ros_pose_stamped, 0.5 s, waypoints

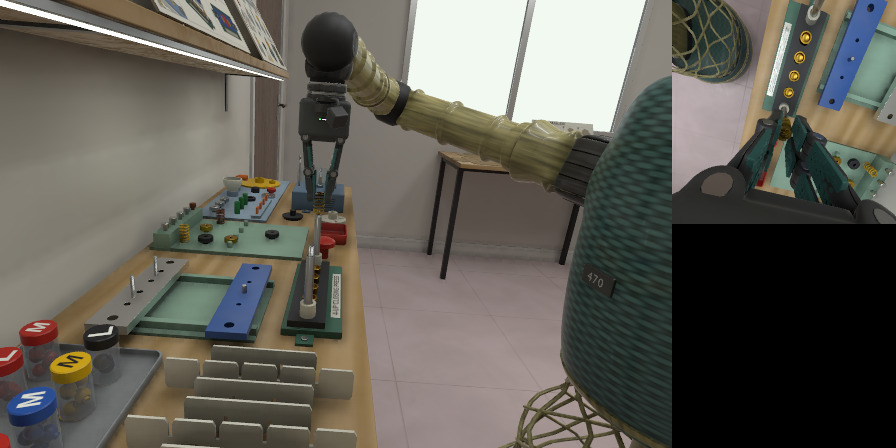R 591 -187 162, 0 0 -100, 100 -7 0, 15. Base. Camera 616 493 315, -8 -95 -30, -100 6 7
pose: {position: {x: 0.5906, y: -0.1868, z: 0.1622}, orientation: {x: 0.733, y: 0.681, z: 0.000, w: 0.002}}
gripper: {position: 0.0153}
base: {forward: 0.0000, left: 0.0000, turn_left: 0.000}

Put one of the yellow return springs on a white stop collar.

pose: {position: {x: 0.5901, y: -0.1866, z: 0.1518}, orientation: {x: 0.733, y: 0.681, z: 0.000, w: 0.002}}
gripper: {position: 0.0108}
